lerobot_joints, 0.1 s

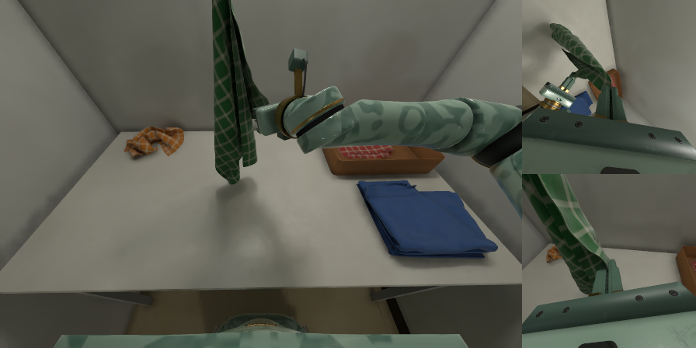R joints 97 29 -85 124 55 -93 103, 543 -17 337, 87 31 -39, 36 -93 7, 2. L joints 142 11 -94 50 149 -108 141, 575 60 596, 46 -27 -85, 75 -39 53, 2. Torso joints 320. Base. Head 0 49. Camera 152 0 553, 66 0 -75, 0 -100 0
{"right_j1.pos": 97.1, "right_j2.pos": 29.3, "right_j3.pos": -85.2, "right_j4.pos": 123.7, "right_j5.pos": 54.5, "right_j6.pos": -93.0, "right_j7.pos": 103.4, "right_grip.pos": 2, "left_j1.pos": 141.8, "left_j2.pos": 11.2, "left_j3.pos": -94.0, "left_j4.pos": 50.2, "left_j5.pos": 148.6, "left_j6.pos": -108.0, "left_j7.pos": 140.7, "left_grip.pos": 2, "t1.pos": 319.6, "forward.pos": 0.0, "left.pos": 0.0, "turn_left.pos": 0.0, "pan.pos": -0.1, "tilt.pos": 48.7}

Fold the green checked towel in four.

{"right_j1.pos": 98.5, "right_j2.pos": 29.8, "right_j3.pos": -84.9, "right_j4.pos": 124.8, "right_j5.pos": 58.3, "right_j6.pos": -94.5, "right_j7.pos": 102.3, "right_grip.pos": 0, "left_j1.pos": 140.9, "left_j2.pos": 11.9, "left_j3.pos": -92.2, "left_j4.pos": 50.9, "left_j5.pos": 147.9, "left_j6.pos": -109.0, "left_j7.pos": 134.7, "left_grip.pos": 4, "t1.pos": 319.6, "forward.pos": 0.1, "left.pos": 0.0, "turn_left.pos": 0.0, "pan.pos": -0.1, "tilt.pos": 48.7}
